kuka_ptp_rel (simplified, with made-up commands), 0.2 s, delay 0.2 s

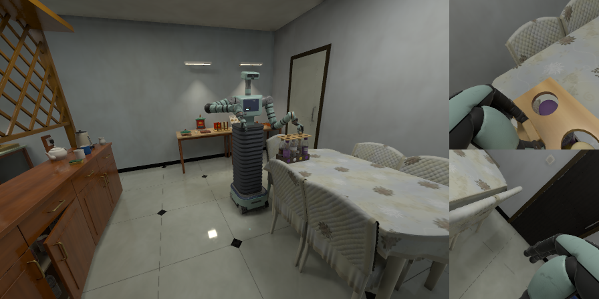R joints 48 74 -48 119 76 -82 83, 468 -276 383, 0 0 -100, 100 0 0, 81, tips 13 -10 103, 18 89 104, 3 90 105. L joints 15 7 9 110 23 -131 129, 444 364 277, 33 -12 -94, -1 -99 12, 14, tips 13 -19 105, 13 -55 105, 6 -38 53. Torso joints 425. Base. Camera 1753 -873 675, -90 29 -31, 32 95 -4

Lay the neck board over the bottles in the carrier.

L: PTP_REL {A1 -0.15, A2 0.07, A3 -0.15, A4 -0.14, A5 -0.11, A6 0.33, A7 0.04}
L: GRIP(0.0)
